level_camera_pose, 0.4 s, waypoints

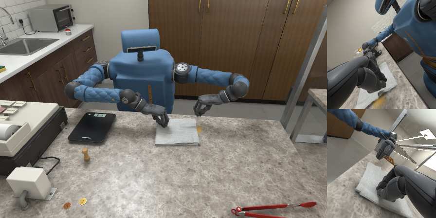R -1 634 811, 34 94 -7, 92 -35 -20, 0, tips 16 42 123, 24 51 125, 6 49 124, -14 43 57. L 174 592 845, -34 94 2, 94 34 -7, 0, tips 15 -40 124, 24 -50 125, 6 -51 125, -13 -40 64. Camera 1552, 0 56 83, 100 0 0
R500658453534594493592465480000t500500500i500500500m500500500r500500500 L544648461466594502594534493000t500500500i500500500m500500500r500500500

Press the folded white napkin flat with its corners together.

R502653453533594493592466480001t502507498i499493498m500497498r500499501 L542647452468595499595532502000t501497499i500498500m500500499r500500501
